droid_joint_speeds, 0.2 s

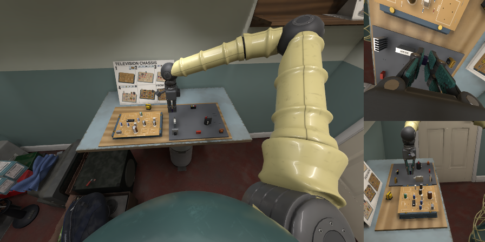R joints 123 46 48 110 -73 -67 -17, 703 -238 107, 0 0 -100, 94 -35 0, 13. Torso joints 578. Camera 123 -34 628, 63 -29 -72, -42 -91 0

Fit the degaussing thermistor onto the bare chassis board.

[-0.10, -0.39, 0.14, -0.06, 0.10, 0.08, 0.30, 1.00, -0.002]
